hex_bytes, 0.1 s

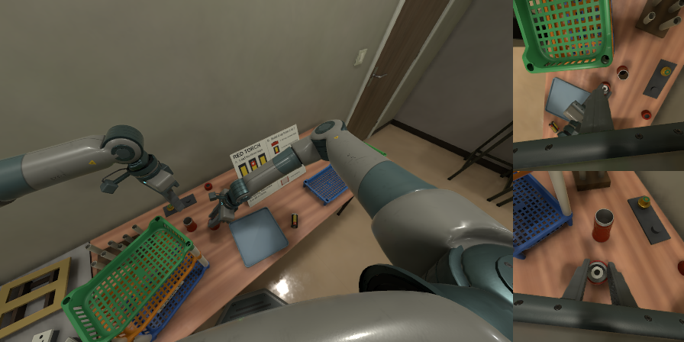R -199 723 340, -57 82 -6, -11 0 99, 35. L -256 507 287, 16 99 -5, -84 16 51, 0. Base. Camera 776, 0 75 66, 100 0 0

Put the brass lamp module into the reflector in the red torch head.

8137FF7CF800800800BAD800800800800800800FFF800800800
